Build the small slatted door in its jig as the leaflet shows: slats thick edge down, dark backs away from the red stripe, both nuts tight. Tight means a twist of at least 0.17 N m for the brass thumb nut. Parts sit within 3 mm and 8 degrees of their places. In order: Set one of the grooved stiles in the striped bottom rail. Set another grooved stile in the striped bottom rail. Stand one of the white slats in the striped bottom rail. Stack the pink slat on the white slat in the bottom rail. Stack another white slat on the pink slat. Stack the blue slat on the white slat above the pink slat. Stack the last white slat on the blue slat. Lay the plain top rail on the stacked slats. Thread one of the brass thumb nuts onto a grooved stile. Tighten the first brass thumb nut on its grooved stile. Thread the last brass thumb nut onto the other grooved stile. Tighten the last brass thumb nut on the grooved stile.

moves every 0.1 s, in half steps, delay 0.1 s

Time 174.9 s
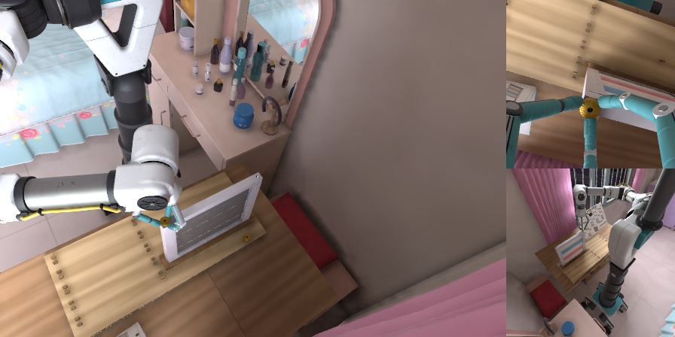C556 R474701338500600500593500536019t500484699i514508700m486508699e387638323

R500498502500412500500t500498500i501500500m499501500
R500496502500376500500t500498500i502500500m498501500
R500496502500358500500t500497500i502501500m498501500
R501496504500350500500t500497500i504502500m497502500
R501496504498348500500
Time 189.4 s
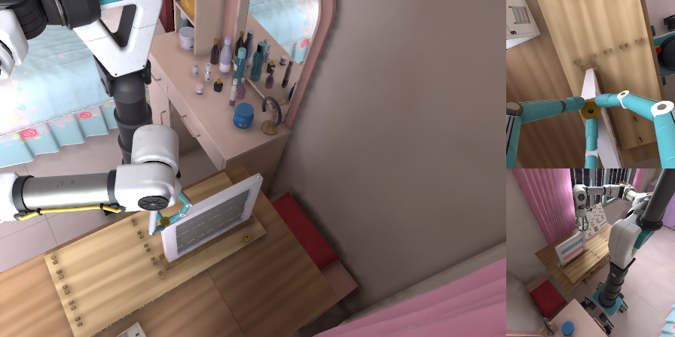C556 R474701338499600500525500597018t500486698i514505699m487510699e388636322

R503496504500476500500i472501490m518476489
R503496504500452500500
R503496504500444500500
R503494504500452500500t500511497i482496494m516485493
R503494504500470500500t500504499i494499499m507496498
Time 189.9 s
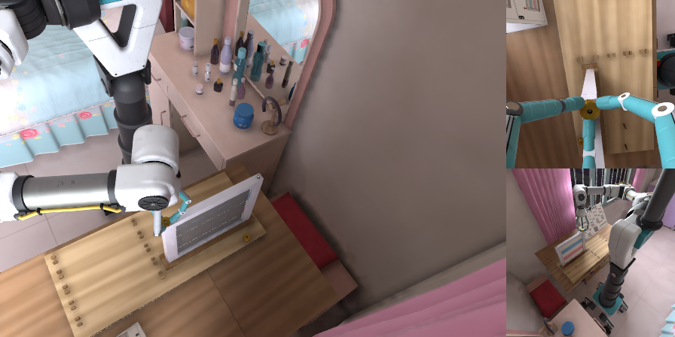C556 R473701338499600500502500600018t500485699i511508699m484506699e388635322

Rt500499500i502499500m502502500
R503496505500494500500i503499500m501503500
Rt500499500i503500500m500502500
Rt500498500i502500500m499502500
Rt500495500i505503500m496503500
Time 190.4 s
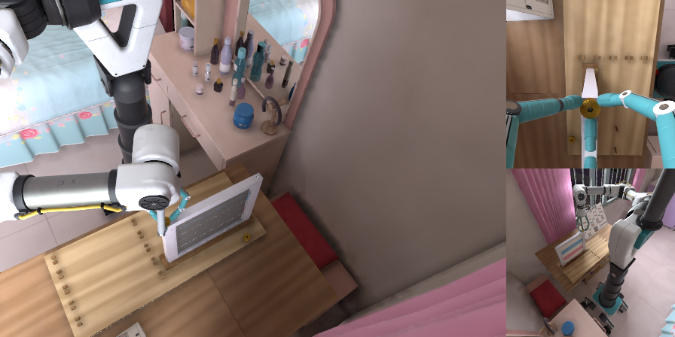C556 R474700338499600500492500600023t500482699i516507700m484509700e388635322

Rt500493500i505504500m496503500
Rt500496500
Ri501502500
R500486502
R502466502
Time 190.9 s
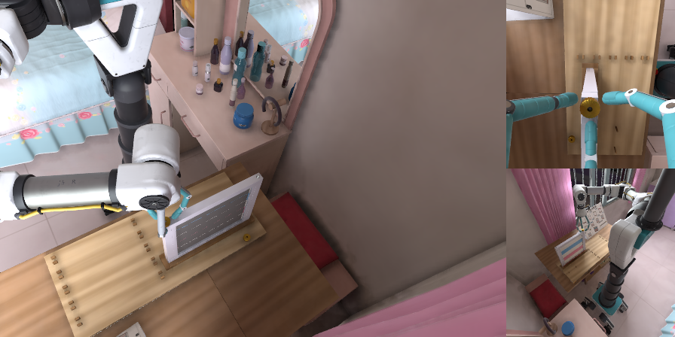C556 R474700338499600500492500600035t500476699i521511700m480512700e388635322

R516450499
R536440495
R561446490
R584458483
R597484484
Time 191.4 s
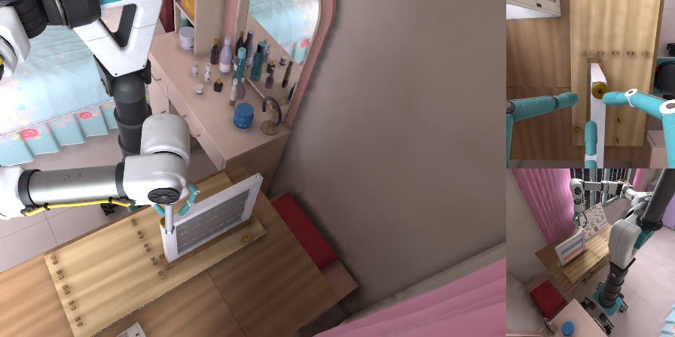C556 R480691337499600500492500600035t500476699i520512700m480512700e393631321

R600514490500498500500
R596550499500492498500
R591580506500482498500
R580602512502476498500
R573616516502472498500
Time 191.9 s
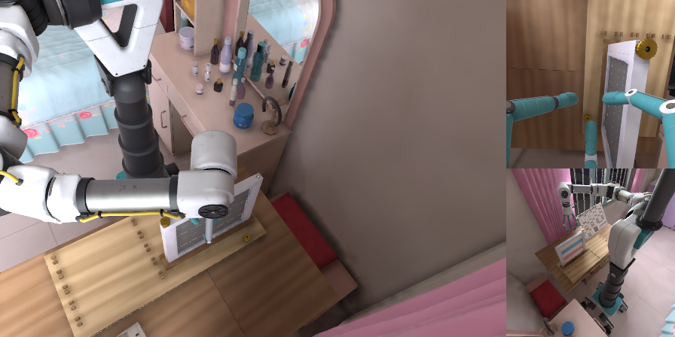C556 R500698335499600501486499599035t500476699i520512700m480512700e412633323

R566622521504472497500
R562624524503472495500
R561624528503472495500
R560622533501472496500
R561620541501474496500
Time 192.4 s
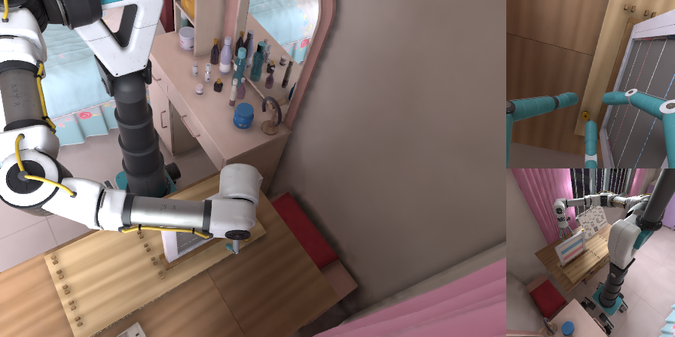C556 R514724339500600504467496594035t500476699i521512700m480512700e424645329

R563616548501480496500
R563610561500488498500
R565604570500494498500
R560598576
R555594570
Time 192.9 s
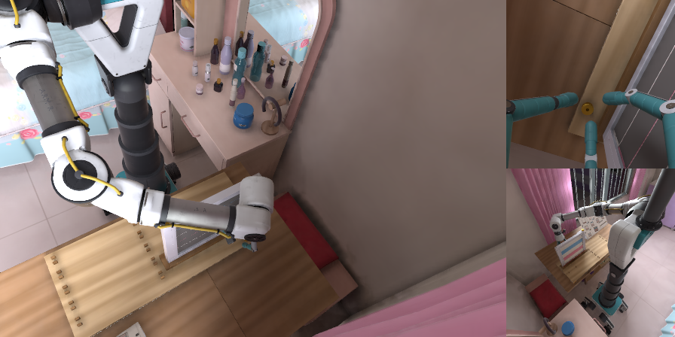C556 R527748351500600505456495590035t500476699i520512700m480512700e438656340

R540582555
R525568534
R509546516
R504524507
hold
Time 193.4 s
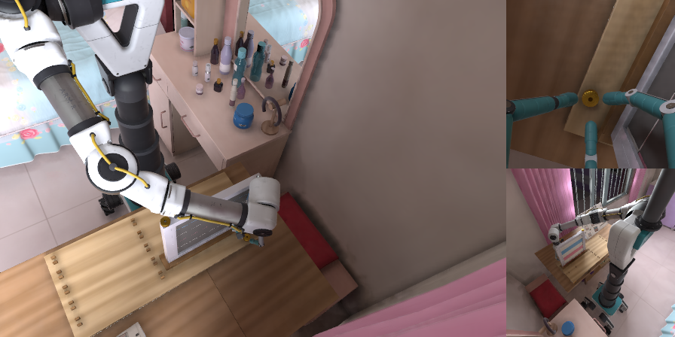C556 R534763359500600505456495590035t500476699i520512700m480512700e448664351

hold
hold
hold
R500512502
R500526502
R501538504
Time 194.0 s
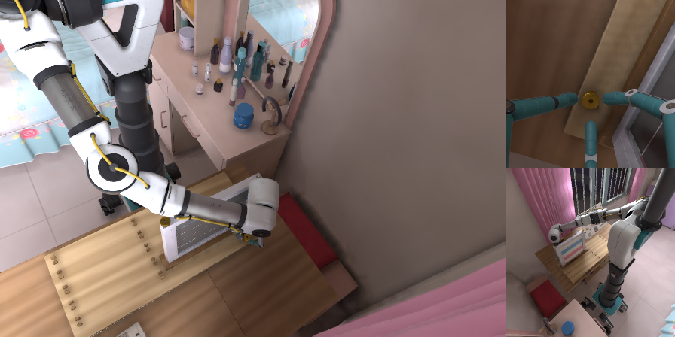C556 R534765359501600505456496590035t500476699i520512700m480512700e448665351

R501540504
R498528502
R498514502
hold
R500500502t500502500i497499500m503497499
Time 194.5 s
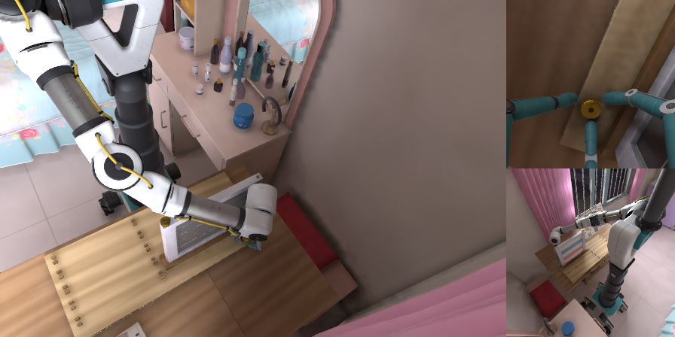C556 R534771359501600505456496590035t500476699i520512700m480512700e449668354

Rt500504500i495498500m505496499
Rt500504500i496497500m505497500
Rt500504500i496497500m504498500
Rt500504500i496497500m504498500
Rt500504500i495498500m505497500
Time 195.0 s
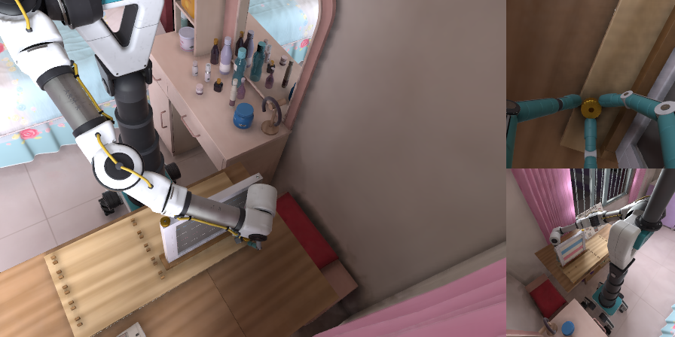C556 R534771359501600505456496590023t500482699i516508700m485509700e449668354

Rt500504501i499500500m501500500
Rt500502499i494497498m505498498
Rt500506498i489494496m510495496
Rt500505497m510494496
Rm509495497
Rt500505498
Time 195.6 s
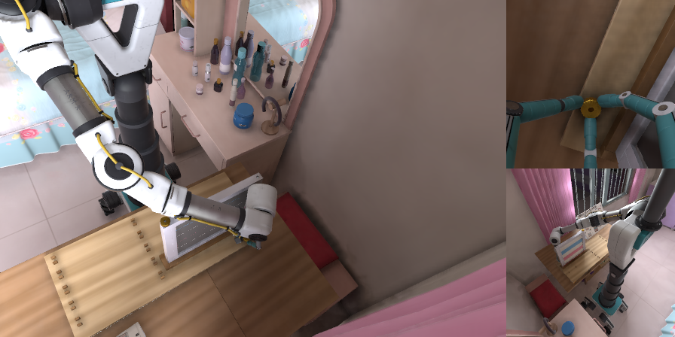C556 R534771359501600505456496590019t500484699i514508700m486508699e449668354

Rm509496497
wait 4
R500490502
R500478502
R500456502
R498434502
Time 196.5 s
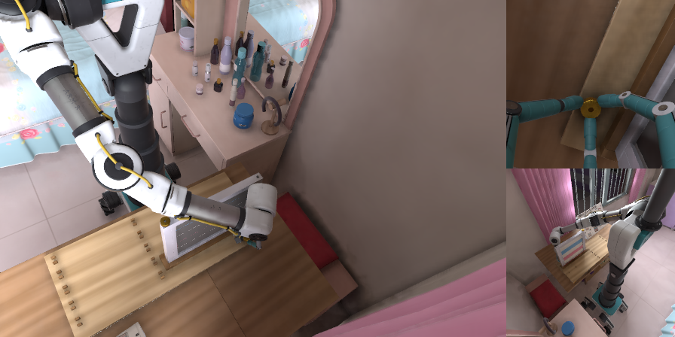C556 R534770359501600505456496590019t500484699i514508700m486507699e449667354

R498408502
R499386504
R501368506
R499360506
R499358506
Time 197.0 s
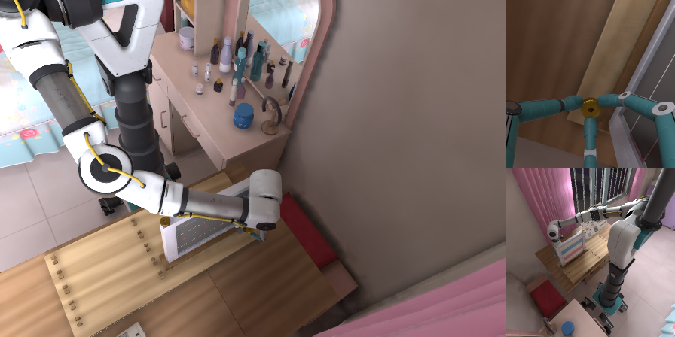C556 R534751359502600505456496590019t500484699i514508700m486507699e446659346

R499358506
R500356508t500505499m510497497
R500358508
R500358508
R500360512
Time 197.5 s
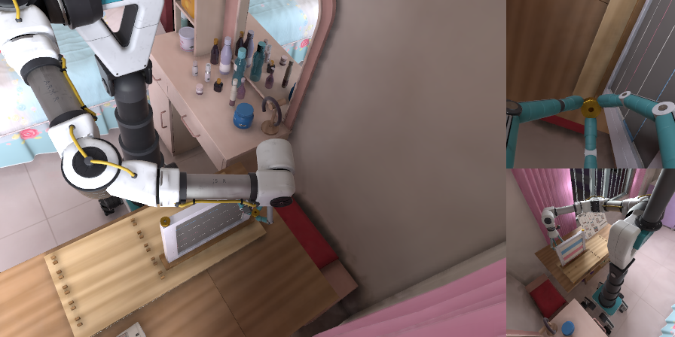C556 R534722360502600505456496590019t500484699i515507700m486508699e445646340

R499372515
R499392515
R499420515500482500500
R500450510500450498500
R500472508498420498500
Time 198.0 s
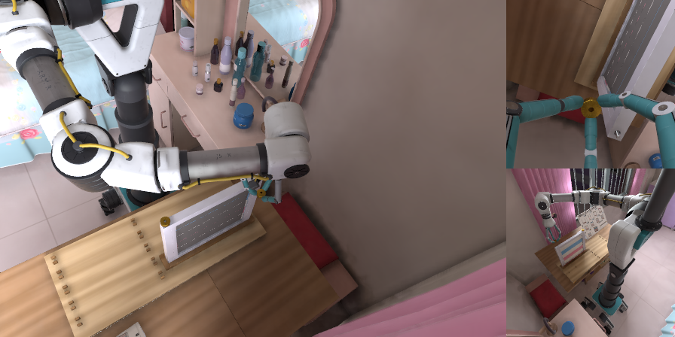C556 R533698362501600505454496589019t500484699i515507700m486508699e446634338

R501484506497398496500
R501488506497390496500
R501490506497386496500
R499490506497384496500
R499490506499384494500
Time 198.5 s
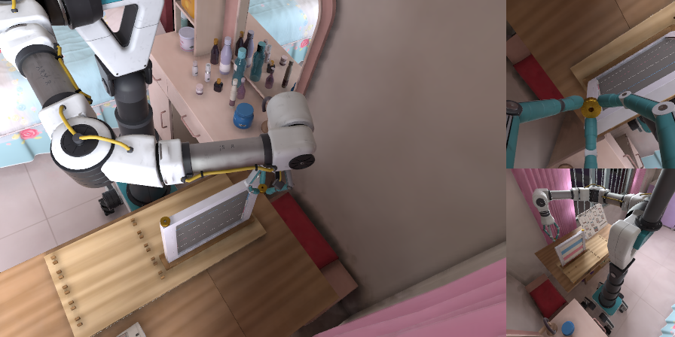C556 R533694363500600504409499541019t500484699i515507700m486508699e447630338

R499492506499404496500
R501494504500440498500
hold
R501498504i489496496m509496497
hold
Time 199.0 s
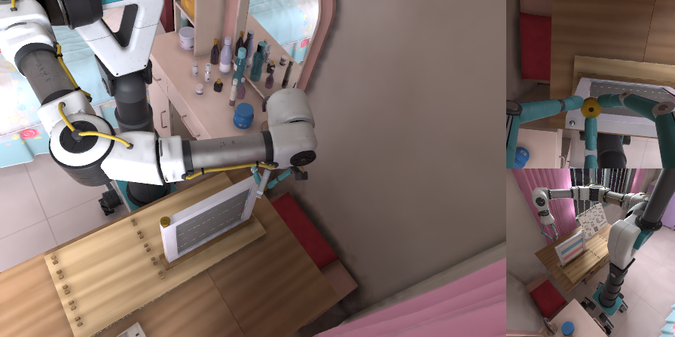C556 R533692363501600504401501483019t500484699i515507700m486508699e447628338

hold
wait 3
R501500504
hold
R501500504500498500500
hold
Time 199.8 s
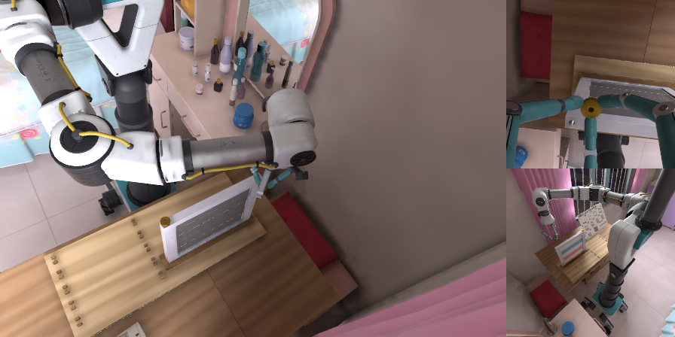C556 R533693363500600504402501482019t500484699i514508700m486508699e447628338

hold
hold
R499494504498464498500
R499492506497426496500
R499490506497398496500
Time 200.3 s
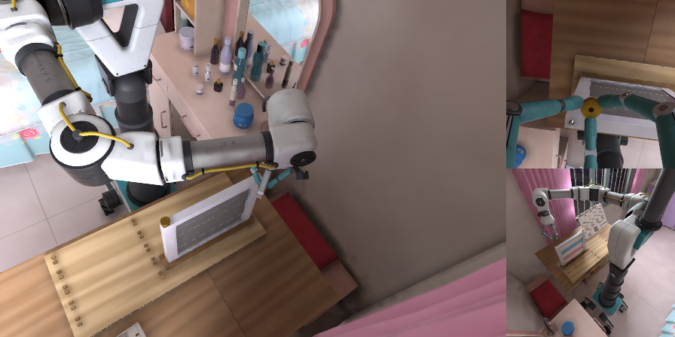C556 R533693363500600504403501478019t500484699i514508700m486508699e447628338

R500492508497388496500
R500492508498384498500
R500492510498384498500
R500492510498384498500
R500494510500384498500
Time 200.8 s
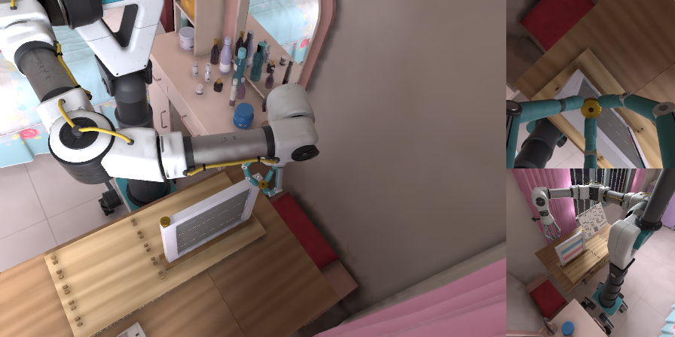C556 R533691364500600502446502416019t500484699i514508700m486508699e448626338

R500494510500384498500
R500496510500384498500
R500496510498382498500i489494496
R500498510498382498500
R500498512498384498500
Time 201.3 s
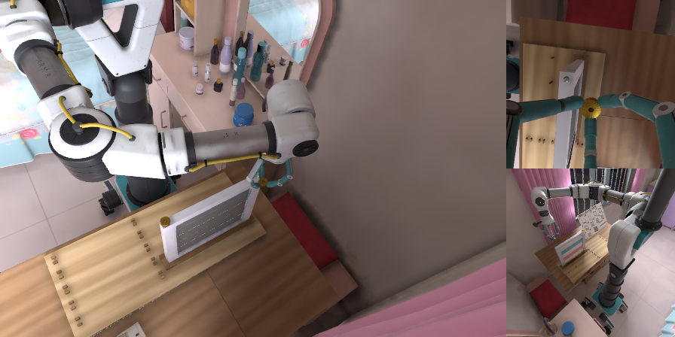C556 R533691366500600502526502404019t500484699i514508700m486508699e448624338

R500498512498384498500
R500496512498384500500
R500496512498384500500
R499498515498388500500
R498498519498400500500
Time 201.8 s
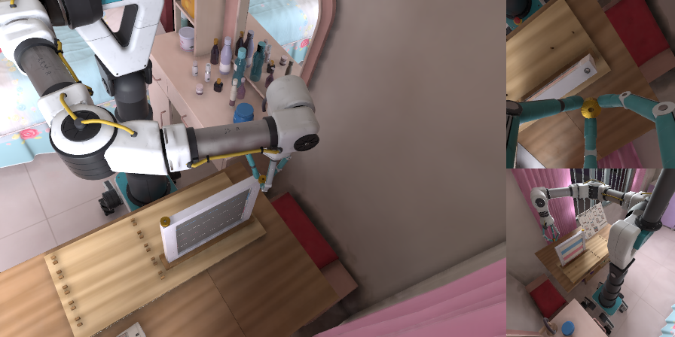C556 R533690367500600500589500455019t500484699i514508700m486508699e449623338

R497494533500430500500
R495492548500462500500
R496506552e510514508
R497522544
R497536527
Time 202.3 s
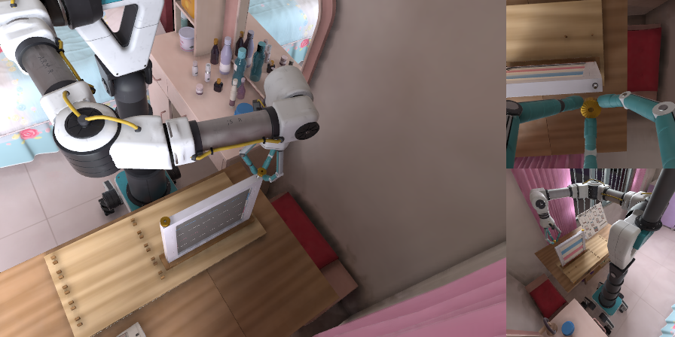C556 R532690374501600500600499501019t500484699i514508700m486508699e450623339

R499538515
R499526506
hold
R501502504
hold
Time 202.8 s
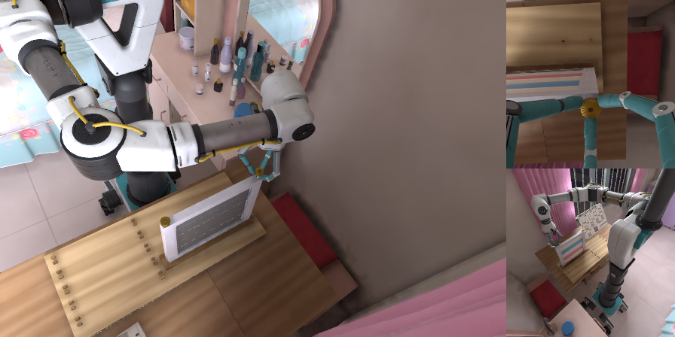C556 R532696377500600500600500501019t500484699i514508700m486508699e451627340

hold
hold
R500500502500494500500
R500504502500484500500
R500508502500482500500
R501510504498486500500
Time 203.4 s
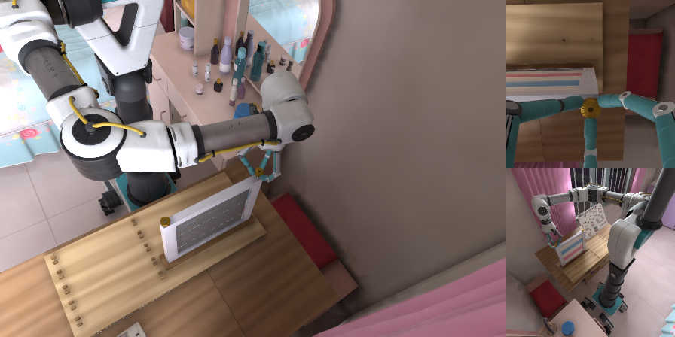C556 R532697377500600500600500506019t500484699i514508700m486508699e451627340

R501510504
R501510504
R501510504
R500510502
hold
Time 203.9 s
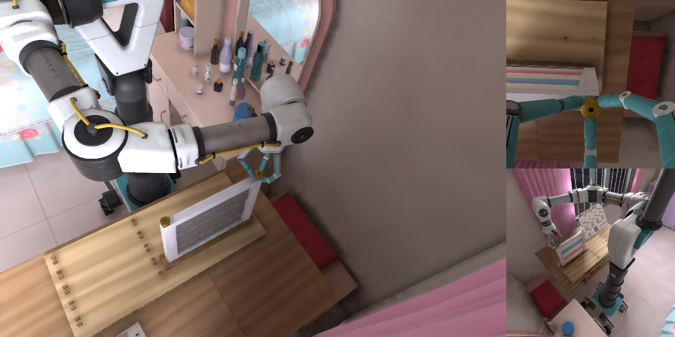C556 R532700377500600500599500510019t500484699i514508700m486508699e451628340

hold
R501498504
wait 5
R499498504500506500500
R499500504500538500500
R499500504500576500500
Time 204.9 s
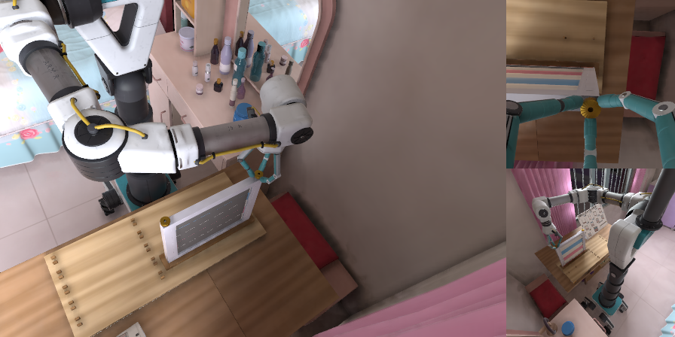C556 R532700377500600500600500509019t500483699i514507700m486508699e451628340

R500500502500604500500
R500500502500616500500
R500500502500618500500
R501500504500620500500i488496496m508496498
R501500504500620500500
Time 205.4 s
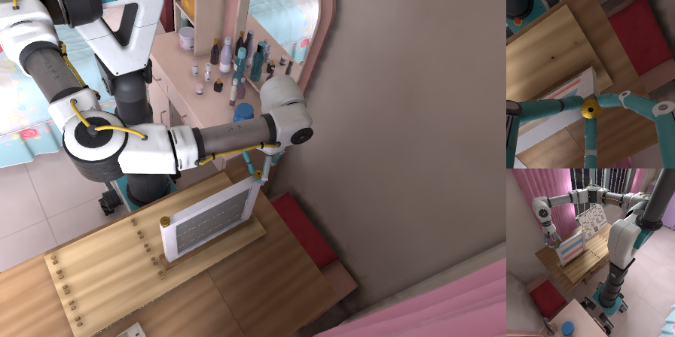C556 R532700377500600500584500446019t500483699i515507700m487508699e451629340

R501500504500620498500
R501500504500620498500
R501500504500620498500
R501500504500620500500
R500500502500620500500
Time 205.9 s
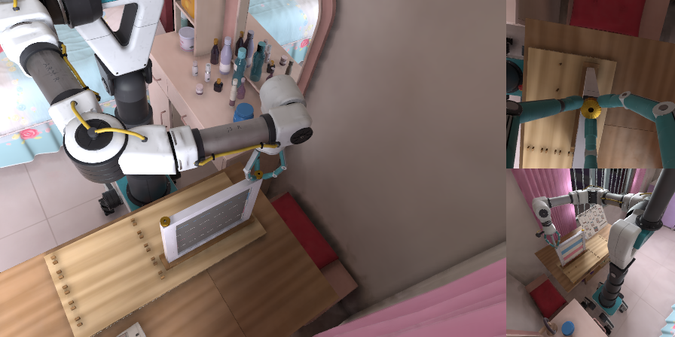C556 R532700377500600500514499401019t500484699i514508699m486508699e451630340

R500500502500620500500
R501500504500620500500
R501500504500620498500
R501500504500620498500
R500500502500620498500m508495497
